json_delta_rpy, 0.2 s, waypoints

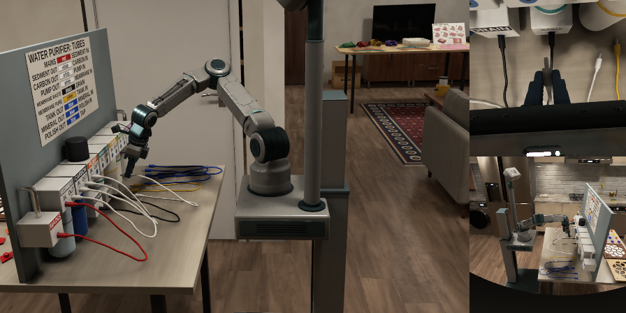R 568 7 154, 36 1 -93, 4 -100 1, 12. Base. Camera 22 1564 768, 10 -94 -33, -100 -9 -4

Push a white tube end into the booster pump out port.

{"arm": {"position": {"x": 9.6, "y": 36.0, "z": 35.9}, "rotation": {"roll": 0.0, "pitch": 0.0, "yaw": -2.5}, "grip": 0.00}, "base": {"forward": 0.1, "left": 0.0, "turn_left": 0.0}}
